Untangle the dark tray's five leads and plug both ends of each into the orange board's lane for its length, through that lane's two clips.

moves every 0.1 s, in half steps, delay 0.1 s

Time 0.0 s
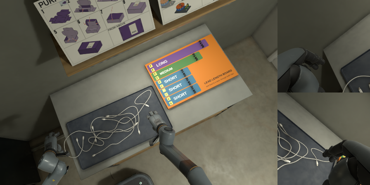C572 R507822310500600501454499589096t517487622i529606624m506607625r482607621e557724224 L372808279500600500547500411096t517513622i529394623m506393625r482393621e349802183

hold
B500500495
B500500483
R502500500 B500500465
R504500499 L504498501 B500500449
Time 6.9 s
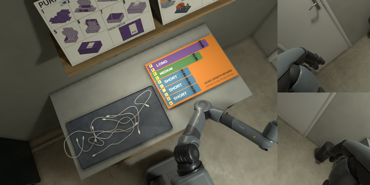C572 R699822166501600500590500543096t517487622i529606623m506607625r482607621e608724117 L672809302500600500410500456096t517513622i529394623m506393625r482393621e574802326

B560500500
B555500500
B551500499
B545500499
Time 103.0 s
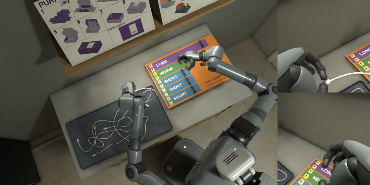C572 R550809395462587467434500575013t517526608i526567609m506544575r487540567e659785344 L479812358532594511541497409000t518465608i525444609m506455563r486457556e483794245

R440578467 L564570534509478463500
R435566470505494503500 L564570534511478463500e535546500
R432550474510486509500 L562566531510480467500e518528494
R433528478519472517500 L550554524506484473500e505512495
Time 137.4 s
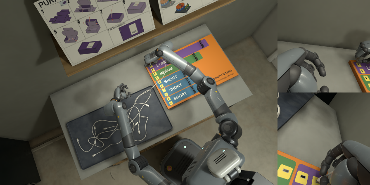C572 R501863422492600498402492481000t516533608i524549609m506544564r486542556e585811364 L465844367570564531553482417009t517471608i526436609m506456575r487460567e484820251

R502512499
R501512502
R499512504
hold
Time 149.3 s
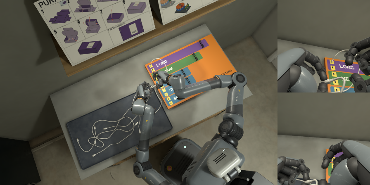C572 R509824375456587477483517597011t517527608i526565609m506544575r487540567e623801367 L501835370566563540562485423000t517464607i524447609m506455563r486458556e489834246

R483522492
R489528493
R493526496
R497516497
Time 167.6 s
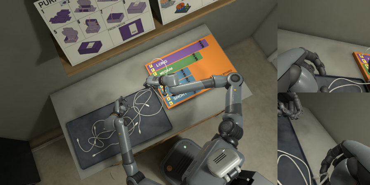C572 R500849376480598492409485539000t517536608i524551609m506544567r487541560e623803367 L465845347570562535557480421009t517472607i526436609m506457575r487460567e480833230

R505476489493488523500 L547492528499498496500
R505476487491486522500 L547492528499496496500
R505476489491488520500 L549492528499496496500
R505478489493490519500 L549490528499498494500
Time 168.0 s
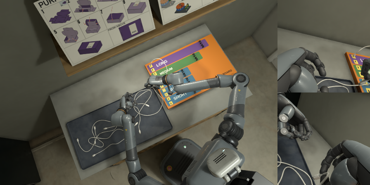C572 R501843373465592484409471531000t517536608i524551609m506544567r487541560e629800366 L476843354571560536559477422009t517472607i526436609m506457575r487460567e483834233

R502484490494490515500 L547492528499498494500
R502488492495492511500 L547492528499498496500
R501494496 L541492526499498496500
R500498498500500502500 L534492522499498496500
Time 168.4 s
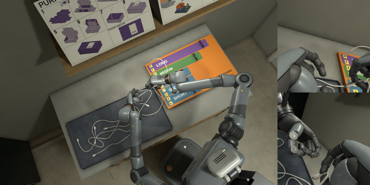C572 R501839371456587478411462526000t517536608i524551609m506544567r487541560e632797365 L486841360573558537559474423009t517472607i526436609m506457575r487460567e485835238

L520496513
R500500500
hold
hold
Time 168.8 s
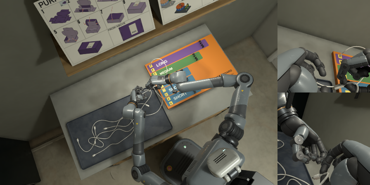C572 R501839371455586477412461526000t517536608i524551609m506544567r487541560e632797365 L491840363574557537559473424009t517472607i526436609m506457575r487460567e487835241

hold
L503502503497506497500
L508504508493514494500
L511506513490520491500
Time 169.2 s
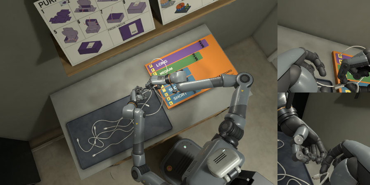C572 R501839371455586477412461526000t517536608i524551609m506544567r487541560e632797365 L491840363574557536559472424009t517472607i526436609m506457575r487460567e487834241

L511506513490520491500
L512504509491516494500
L513504507495510497500
L515506506
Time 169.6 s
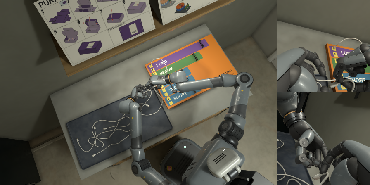C572 R501839371455587477412461526000t517536608i524551609m506544567r487541560e632797365 L494842365582554520544463419009t517472607i526436609m506457575r487460567e487829249

L518508504
hold
L504502501
hold
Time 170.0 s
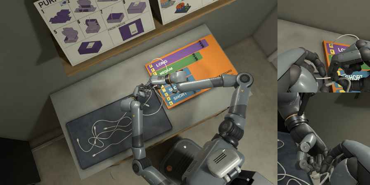C572 R501839371455587477412461526000t517536608i524551609m506544567r487541560e632797365 L497843366583553518543462418009t517472607i526436609m506457575r487460567e488829250

hold
L506502501t500499501i500501500
L512506503t500499500i500502499
L510504502i500502500
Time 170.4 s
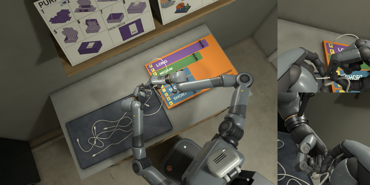C572 R501839371455587477412461526000t517536608i524551609m506544567r487541560e632797365 L498844366582553518543462418009t517471608i526436609m506457575r487460567e489829250

L504500501t500496500i500505500
hold
Li500505500
Lt500497500i500505500
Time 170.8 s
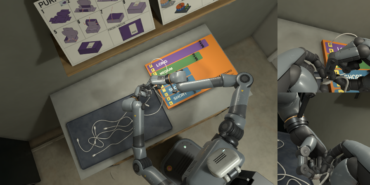C572 R501839371455587477412461526000t517536608i524551609m506544567r487541560e632797365 L499844367582553519543462418003t517468608i525441609m506457575r487460567e489829250

Li500505500
Lt500497500i500505500
Lt501498498i500503498
Lt501494496i500506495m500500497r500500497
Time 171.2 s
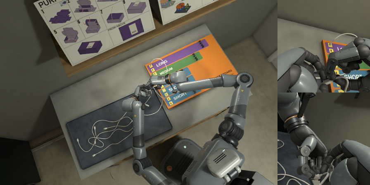C572 R501839371455587477412461526000t517536608i524551609m506544567r487541560e632797365 L499844367582553519543462418000t517467608i525445610m506457575r487460567e489829250

Lt502490494i500509493
Lm500500497r500500497
Lt501490496i499510494m500500497r500500497
Lm500500497r500500497
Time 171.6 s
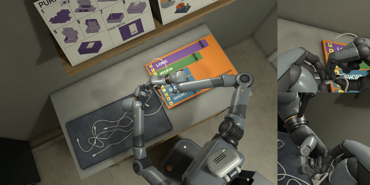C572 R501839371455587477412461526000t517536608i524551609m506544567r487541560e632797365 L499844367582553519543462418000t517465606i525445608m506457572r487460564e489829250

Lm500500497r500500497
Li499511493m500500497r500500497
hold
Rm500500501 Lt502492497m500500497r500499497
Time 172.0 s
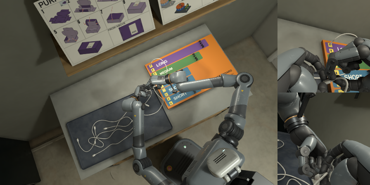C572 R501839371455587477412461526000t517536608i524551610m506544567r487541560e632797365 L499844367582553519543462418000t517464606i525445609m506456568r487460560e489829250

Rt500501499i500501499m500500502r500500502
Rt500495500i501508499m500500505r500499505
Rt500492500i501513500m500500506r500499506 Lm500499498r500499499
Rt500491500i501512500m500500506r500499505
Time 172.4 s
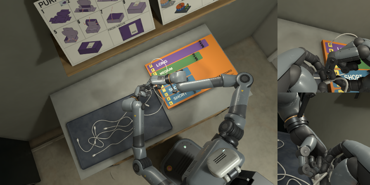C572 R501839371455587477412461526000t517533608i525556609m506544570r487541563e632797365 L499844367582553519543462418000t517464606i525445610m506456565r487459557e489829250

Rt500495500
Ri500503500
hold
Li499512491r500499500
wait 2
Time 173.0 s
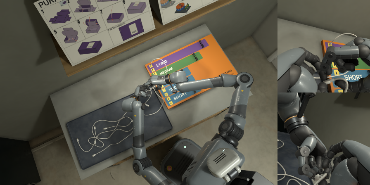C572 R501839371455587477412461526011t517527608i526565609m506544575r487540567e632797365 L499844367582553519543462418000t517464606i525445610m506455564r486458557e489829250

R511482507
R520464511
R520464509496506499500
R516476504491516496500
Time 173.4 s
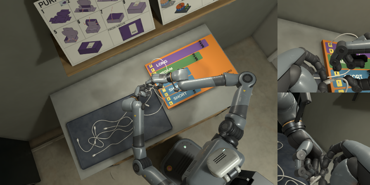C572 R504834373455586478412461527011t517527608i526565609m506544575r487540567e634793364 L499844367583553519543462418000t517464606i525445610m506455564r486457557e489829250

R508488502483528494500
R504494501475536492500
R502496499473540492500 Lt502493498
R502496499473542492500
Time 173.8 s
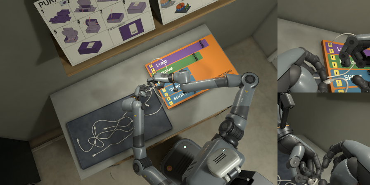C572 R505832373454585475419471551011t517527608i526565609m506544575r487540567e637792363 L499844367583553519543462418000t517464606i525445610m506455564r486457557e489829250

R503498497473542492500
R501500496473542492500
R499504494476538490500
R496508493481530491500e480516508
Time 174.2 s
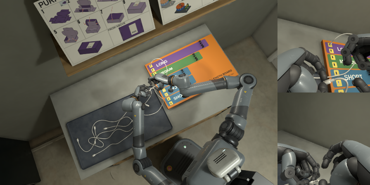C572 R506831372452583473435487575011t517527608i526565609m506544575r487540567e636797363 L499844367582553519543462418000t517464606i525445609m506455564r486457557e489829250

R488522489
R482530488500500502500
R483530492507490504500
R486524497511484505500
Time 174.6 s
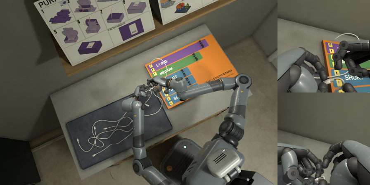C572 R503836370451582472444494583011t517527608i526565609m506544575r487540567e632802365 L499844367582553519543462418000t517464606i525445610m506455564r486457557e489829250

R492514498507488504500
R497506497501496502500
Lt502493499i499513490
hold
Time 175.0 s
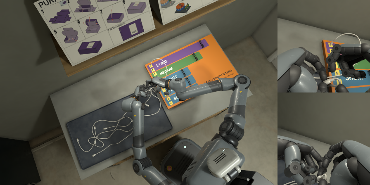C572 R502839369451583473439490579011t517527608i526565609m506544575r487540567e632805364 L499844367582553519543462418000t517464606i525445610m506455564r486457557e489829250

R498502501500498500500t500503500i500497500
R496506501502492500500t500502499i500498499
R492512500502486500500t501508498i499493497m500500498r500500498
R489514502501484502500t501500500i500499500m500499500r500501500
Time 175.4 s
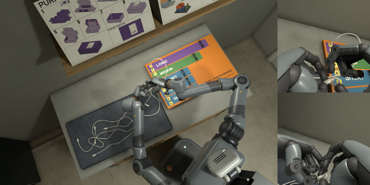C572 R501840370452583471436489576009t517528607i525563608m506544575r487540567e632805364 L499844367582553519543462418000t517464607i525445610m506455564r486457557e489829250

R489512502501486502500t501506499i500495498m500500498r500500499
R494508501502492500500t500497501i500502501m500500501r500500501
Rt500504499i499495498m500500499r500500499
Rt501509497i499491497m500500497r500500497
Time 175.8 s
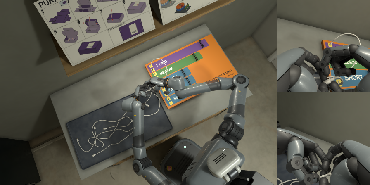C572 R500842370453583468430488571006t518530606i525560607m506544574r487540566e630805365 L499844367583553519543462418000t517465607i525445609m506455564r486457557e489829250

Rt501511496i499490496
Rt502513495i499490496m500500497r500500497
R500498502t502514494i499491496m500500497r500500497
Rt502515494m500500497
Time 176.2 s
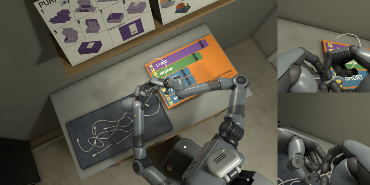C572 R500842369453583468430488571000t518534606i525553605m506544570r487541563e630805365 L499844367582553519543462418000t517464607i525445610m506455564r486457557e489829250

Rt502516493i499490494m500500497r500500497
Rt502516493i499489494m500500497r500500497
Rt502517492i499488493m500500497
Rm500500497r500501498
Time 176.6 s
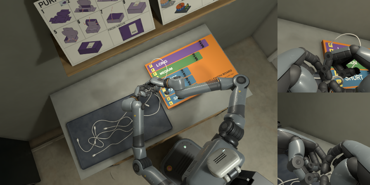C572 R500842369453583468430488571000t517535607i524552607m506544567r487541559e630805365 L499844367582553519543462418000t517464607i525445610m506455564r486457557e489829250

Ri499487492m500501498
L500500500i499514488
Rt503518491m500501499r500501499
hold
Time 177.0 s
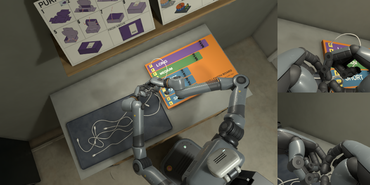C572 R500842369453583468430488571000t516535607i524552608m506545564r487542558e630805365 L499844367583553518543462418000t517464607i525445610m506455564r486457557e489829250

hold
Lt501495499i499512490
Lt501498499i500505496
Lt500501500i500499500
hold
Lt500503500i500498500
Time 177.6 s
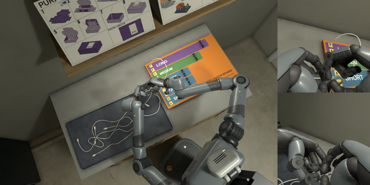C572 R500842370453583468430488571000t516536608i524552608m506545564r487542557e630805365 L499844367583553518543462418000t517464607i525444610m506455564r486457557e489829250

Rt504518490i499486490 Lt500503500i500498500
Lt500505500i501495499m500500501
Lt500506500i501492499m500501505r500501504
Lt500504501i501494499m500501507r500503506
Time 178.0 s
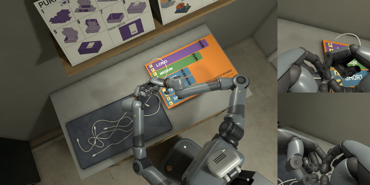C572 R500842370453583468430488571000t517536608i524553608m506545564r487542557e630805365 L499844367583553519543462418004t517468607i525440609m506455564r486457557e489829250

Lm500501507r500503507
Lm500500506r500501505
Lr500500504
Lm500499503
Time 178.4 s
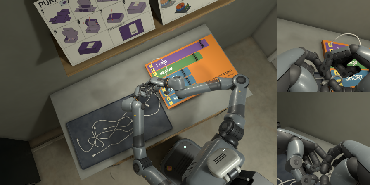C572 R500842370453583468430488571000t517536608i524553608m506545564r487542557e630805365 L499844367582553519543462418009t517471608i526435609m506457573r487460564e489829250

Lr500500502
Lm500500501
R502500500
R515498506502500499500 L487490495
R532490514505500497500 L471478491
R535458510515500487500 L457476490502500500500
